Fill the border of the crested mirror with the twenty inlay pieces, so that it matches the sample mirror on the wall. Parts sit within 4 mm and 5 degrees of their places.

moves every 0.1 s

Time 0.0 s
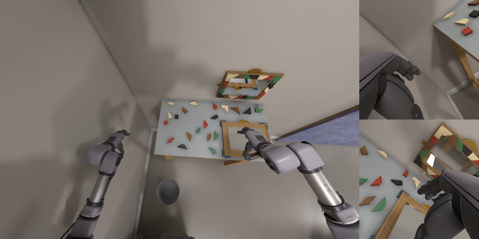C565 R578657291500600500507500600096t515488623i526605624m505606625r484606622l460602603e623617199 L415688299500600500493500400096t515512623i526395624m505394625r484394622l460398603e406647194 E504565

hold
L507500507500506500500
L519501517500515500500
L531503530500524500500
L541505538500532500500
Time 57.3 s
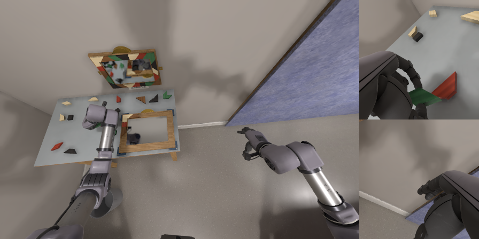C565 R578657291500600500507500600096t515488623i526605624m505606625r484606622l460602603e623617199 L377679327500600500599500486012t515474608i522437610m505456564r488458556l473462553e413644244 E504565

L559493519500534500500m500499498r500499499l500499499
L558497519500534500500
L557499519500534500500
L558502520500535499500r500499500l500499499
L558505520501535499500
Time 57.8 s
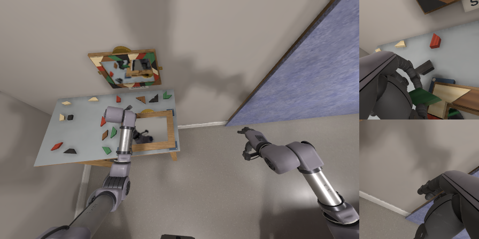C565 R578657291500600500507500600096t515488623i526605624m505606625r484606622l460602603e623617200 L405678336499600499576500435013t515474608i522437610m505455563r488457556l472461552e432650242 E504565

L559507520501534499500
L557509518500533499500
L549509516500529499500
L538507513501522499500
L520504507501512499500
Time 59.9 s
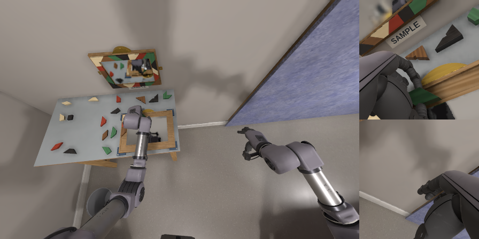C565 R578657291500600500507500600096t515488623i526605624m505606625r484606622l460602603e623617199 L434688345498599511529511405013t515474608i522437610m505455563r488457556l472460551e447651236 E504565

L500502502490500499500t501500500i500501500
L500502502492500500500t500501500i500499500
Lt500501500
L500501500t500501500i500499500
L500499500t500502500i500498500
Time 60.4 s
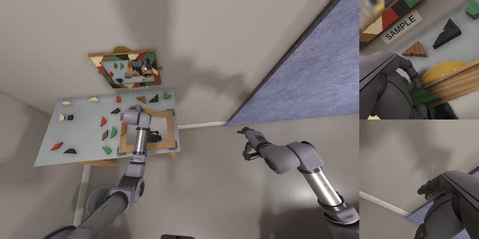C565 R578657291500600500507500600096t515488623i526605624m505606625r484606622l460602603e623617199 L434688346499600501529501404014t515475608i522436610m505455563r488457556l472460551e447650241 E504565

L500496500t500506501i501494500m500500501
L499491500t500507499i501488500m500501505r500502504l500501504
L496486500499500500500t500507500i501491500m500501506r500501505
L493484500t500502500i500495500m500500506r500501505l500501504
L494489500m500500506r500501505l500501504
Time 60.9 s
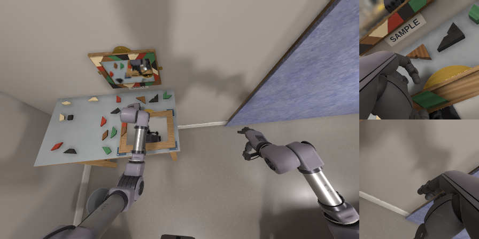C565 R578657291500600500507500600096t515488623i526605624m505606625r484606622l460602603e623617199 L432683345499600500529500404028t515483608i523425610m505456569r488458560l473461555e446649243 E504565

L498496500i500501500m500500505r500501505l500501504
Lt500499500m500500504r500501504
Ll500501502
B500500501
B500504508
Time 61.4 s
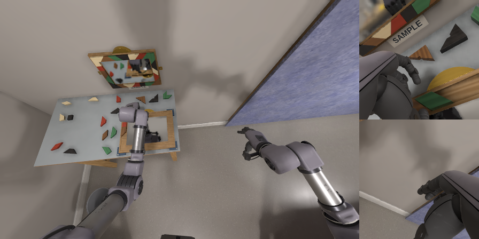C565 R578657291500600500507500600096t515488623i526605624m505606625r484606622l460602603e623617199 L432682345499600500529500404026t515482609i523426610m505456574r489460566l473463559e445649243 E504565

B501510520
B501518536
B501525549
B501531560
B500534568
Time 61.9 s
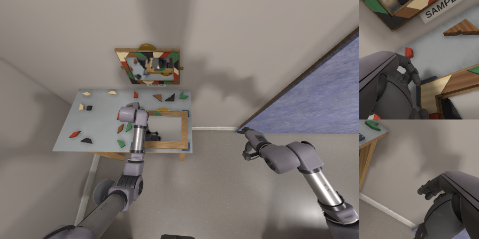C565 R578657291500600500507500600096t515488623i526605624m505606625r484606622l460602603e623617200 L432682345499600500529500404026t515482609i523426610m505456574r489460566l473463559e445649243 E504565

B499537573
B500538575
B500537573
B501533567
B501529558
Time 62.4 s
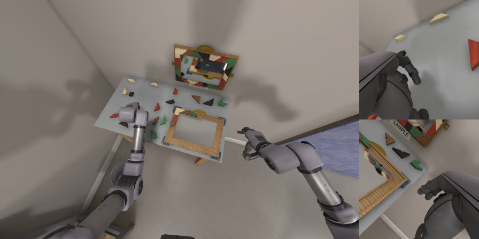C565 R578657291500600500507500600096t515488623i526605624m505606625r484606622l460602603e621618203 L431682346499600500529500404026t515482609i523426610m505456574r489460566l473463559e443649242 E504565

B501523548
B501518536
B501510521
hold
hold
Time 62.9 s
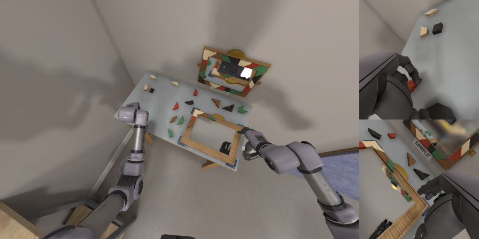C565 R578657291500600500507500600096t515488623i526605624m505606625r484606622l460602603e623617199 L431682346499600500529500404026t515482609i523426610m505456574r489460566l473463559e446649243 E504565

hold
hold
hold
hold
hold
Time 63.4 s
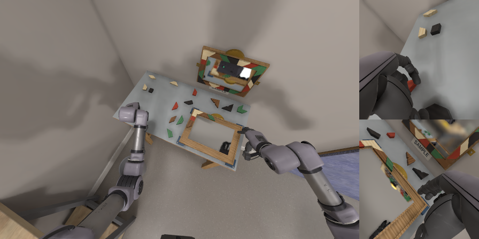C565 R578657291500600500507500600096t515488623i526605624m505606625r484606622l460602603e623617199 L432682345499600500529500404026t515482609i523426610m505456574r489460566l473463559e446649243 E504565

L491498507500503500500
L481496514500507500500
L471496521500511499500
L467498524500513499500
L469501522500511499500
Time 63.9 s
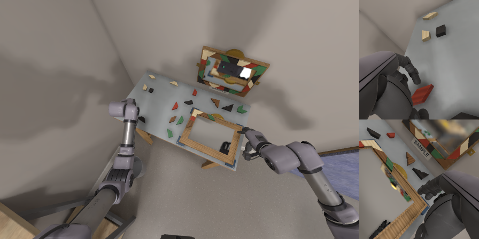C565 R578657291500600500507500600096t515488623i526605624m505606625r484606622l460602603e623617199 L421681353499600500515500401026t515482609i523426610m505456574r489460566l473463559e433646250 E504565

L476503518500508499500
L487503509500505500500
L495501503
hold
L500500500501500500500
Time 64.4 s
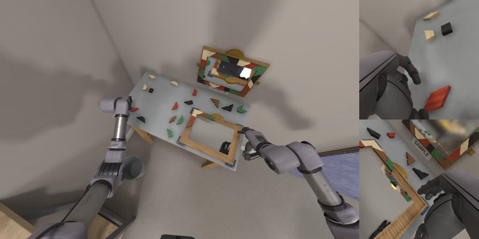C565 R578657291500600500507500600096t515488623i526605624m505606625r484606622l460602603e623617199 L414682358500600499507499400026t515482609i523426610m505456574r489460566l473463559e427643255 E504565

hold
L500500500
L501502500t500497500i500502500
L505508501t500494500i499505500
L509515501
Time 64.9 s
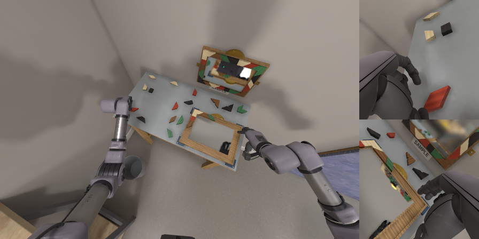C565 R578657291500600500507500600096t515488623i526605624m505606625r484606622l460602603e623617199 L415683358500600500507500400023t515480609i523428610m505456574r489460566l473463559e428643254 E504565

L508518501i499505500
L504517501i499505500
L501513501500499500500t500499500i499505500
L500509500t500498500i499505500
L500505500t500497500i499506500
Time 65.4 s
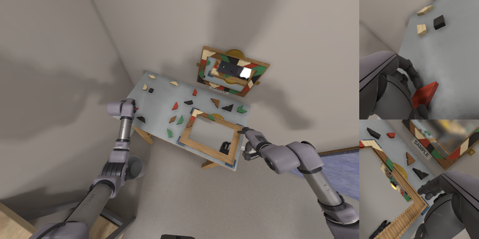C565 R578657291500600500507500600096t515488623i526605624m505606625r484606622l460602603e623617199 L417691359500600500507500400015t515475609i522435610m505456574r489460566l473463559e430643255 E504565

L500503500t500501499i500501499
Lt501497498i500504497m500500499r500500499l500500499
Lt501491497i499508495m500500497r500500497l500500497
Lt501488497i499510495
Lt501490497m500500497r500500497l500500497
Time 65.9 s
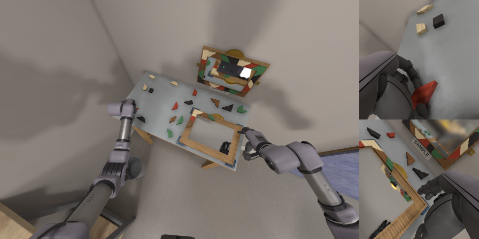C565 R578657291500600500507500600096t515488623i526605624m505606625r484606622l460602603e623617199 L417691359500600500507500400013t515474608i522437609m505456572r489460563l473463557e430643255 E504565

L500499500t502489497i499512495m500500497r500500497l500500498
L500494499m500500497l500500498
L501486499t502489496m500500497r500500497l500500498
L509478495500498500500m500500497l500499498
L520475489500494500500m500500497r500499497l500499498
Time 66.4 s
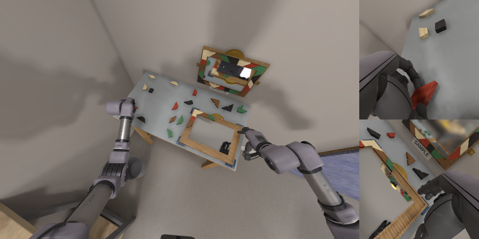C565 R578657291500600500507500600096t515488623i526605624m505606625r484606622l460602603e623617199 L419686358500600500509500400012t515474608i522437610m505456567r489459559l473463554e431644254 E504565

L535482480499490500500
L546491475499487500500m500500497r500499498l500499498
L544499476500488500500
L535504481500490500500
L519504490m500499499r500499499l500499499
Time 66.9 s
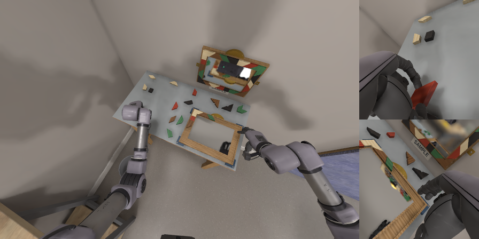C565 R578657291500600500507500600096t515488623i526605624m505606625r484606622l460602603e622617200 L437681348500600501526501404012t515474608i522437610m505456564r488458557l473461551e450648244 E504565

hold
hold
hold
B500499499
B499493492
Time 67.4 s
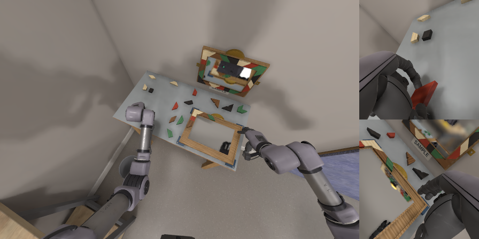C565 R578657291500600500507500600096t515488623i526605624m505606625r484606622l460602603e623617199 L440682346500600500529500404013t515474608i522437610m505455563r488457556l472460551e452648243 E504565

B498483479
B497470464
B493459451
B488451441
B486444433
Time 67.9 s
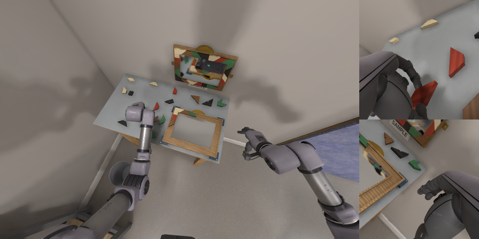C565 R578657291500600500507500600096t515488623i526605624m505606625r484606622l460602603e623617199 L440682347500600500529500404013t515474608i522437610m505455563r488457556l472460551e452648243 E504565

B486439426
B489437424
B491439427
L498500499 B492443433
B493450440
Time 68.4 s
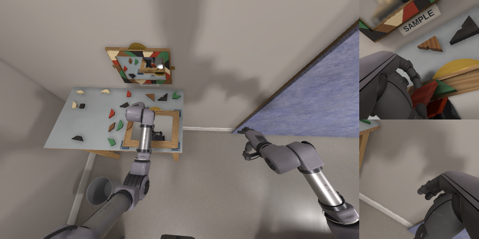C565 R578657291500600500507500600096t515488623i526605624m505606625r484606622l460602603e623617199 L440682346500600500529500404013t515474608i522437610m505455563r488457556l472460551e452648243 E504565

B494459451
B496471465
B498483479
hold
hold
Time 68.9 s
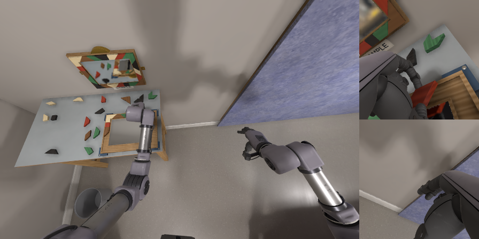C565 R578657291500600500507500600096t515488623i526605624m505606625r484606622l460602603e623617200 L440682346500600500529500404013t515474608i522437610m505455563r488457556l472460551e452648243 E504565

hold
hold
hold
hold
hold
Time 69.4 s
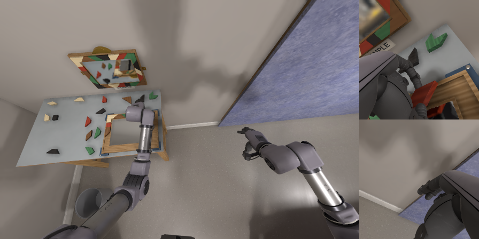C565 R578657291500600500507500600096t515488623i526605624m505606625r484606622l460602603e623617199 L440682346500600500529500404013t515474608i522437610m505455563r488457556l472460551e452648243 E504565

L500502504499500500500
L501504507497499500500
L500505506495499500500
L500506502494500499500
L500507500495500499500
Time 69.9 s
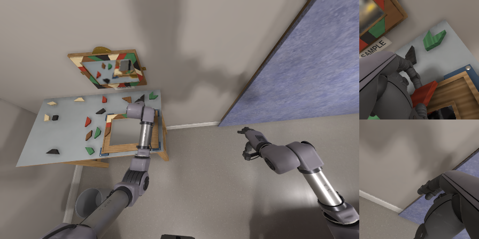C565 R578657291500600500507500600096t515488623i526605624m505606625r484606622l460602603e623617199 L440684348501600494530494405013t515474608i522437610m505455563r488457556l472460551e452647248 E504565

L500508500496500500500
L500507501498500500500
L500507501
L499504502
L500502503
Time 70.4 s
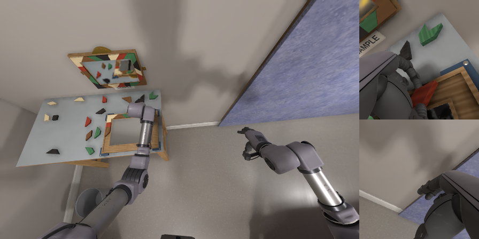C565 R578657291500600500507500600096t515488623i526605624m505606625r484606622l460602603e623617200 L440688348501600490530490405013t515474608i522437610m505455563r488457556l472460551e451646249 E504565

L500501503
hold
hold
L500501500506500501500t501494498i499506497
L500502499511500501500t500499500i500501500
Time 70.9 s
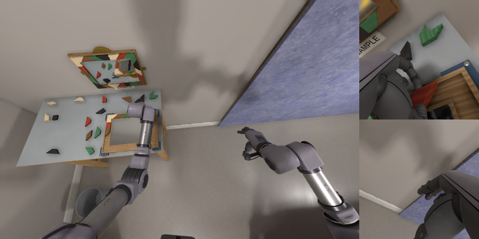C565 R578657291500600500507500600096t515488623i526605624m505606625r484606622l460602603e623617199 L440688348500600493530493405013t515474608i522438610m505455563r488457556l472460551e451647248 E504565

L501502499508500501500t500501500i500499500
Li500499500
L500500501t500502500i500499500
L500499500i500499500
L500496500t500506501i500494500m500500501
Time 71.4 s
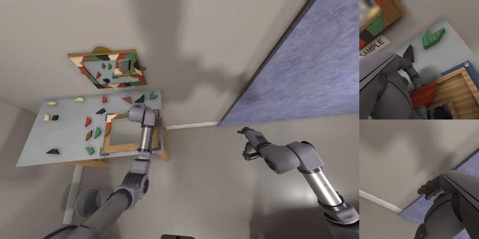C565 R578657291500600500507500600096t515488623i526605624m505606625r484606622l460602603e623617200 L440688348500600500530500404016t514476609i522436610m505455563r488457556l472460551e452648244 E504565

L499491500t501507499i501490500m500501505r500502505l500501504
L496486500t501507499m500502507r500501505l500501505
L493484499t501502499m500502508r500501505l500501506
L495489499t500499500m500500506r500501505l500501505
L498496500m500499504r500501505
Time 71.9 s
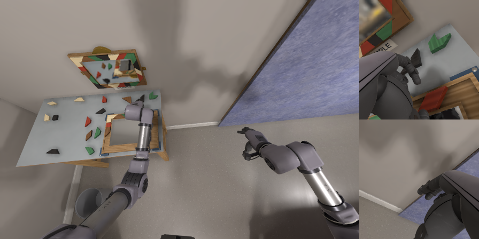C565 R578657291500600500507500600096t515488623i526605624m505606625r484606622l460602603e623617199 L438682348499600500530501404027t515483608i523426610m505457572r489459562l473462557e451648245 E504565

Ll500501502
hold
L499500502m500500501r500500501l500500501
L492498513
L483495527
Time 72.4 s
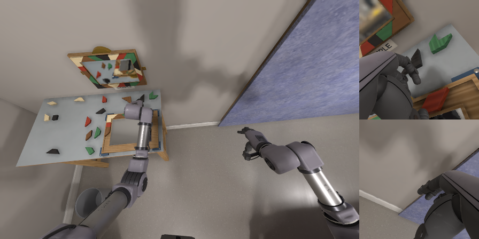C565 R578657290500600500507500600096t515488623i526605624m505606625r484606622l460602603e623617200 L437682350500600500529500404026t515482608i523426610m505456574r489460566l473462559e449647247 E504565

L474495542500501500500
L470498549
L472502545
L478504534
L488504518501501500500
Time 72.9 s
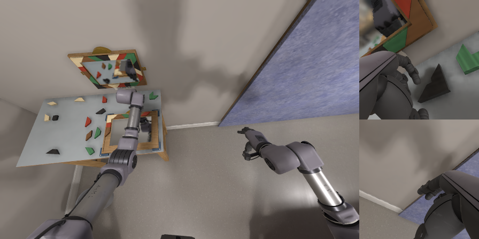C565 R578657291500600500507500600096t515488623i526605624m505606625r484606622l460602603e623617199 L423681372500600499529499404026t515482608i523426610m505456574r489460566l473462560e439634268 E504565

L496501506
L500501500500500500500
hold
hold
L504508506t500497500i500502499
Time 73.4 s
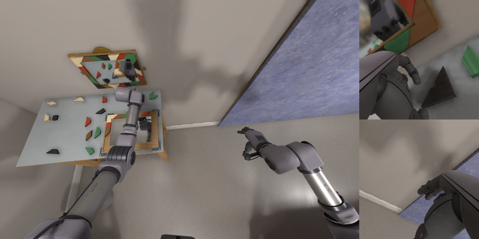C565 R578657291500600500507500600096t515488623i526605624m505606625r484606622l460602603e623617199 L422682374500600500528500404026t515482608i523426610m505456574r489460566l473462560e439633270 E504565

L508517511t500494500i499505499
L508519510
L504516505i499505500
L501513501i499504500
L500509500t500499500i499504500
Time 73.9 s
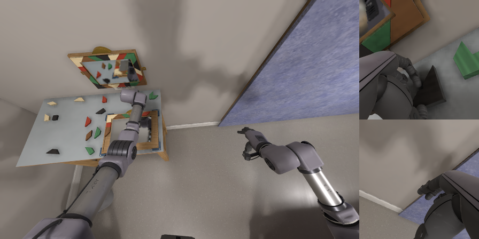C565 R578657291500600500507500600096t515488623i526605624m505606625r484606622l460602603e623617199 L425689377500600499528499404017t515476608i523431609m505456574r489460566l473462560e441628275 E504565

L500505501t500499500i499505500
L500503500t500497500
Lt500501500i499505500
Lt501497499i500503499m500500499r500500499l500500499
Lt501492497i499507496m500500497r500500497l500500497
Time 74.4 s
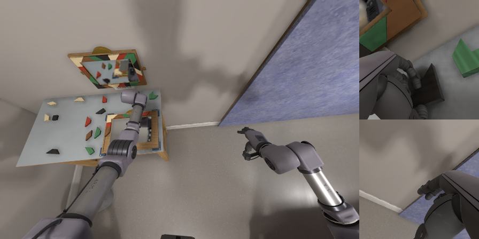C565 R578657291500600500507500600096t515488623i526605624m505606625r484606622l460602603e623617199 L425691377500600500528500404014t515475608i522437609m505456574r489460566l473462559e441628275 E504565

Lt501487496i499509495
Lt501489496m500500497r500500497
Lt502488496i499511495m500500497r500500497l500500498
L500497500m500500497l500500498
L500490500m500500497r500500497l500500498
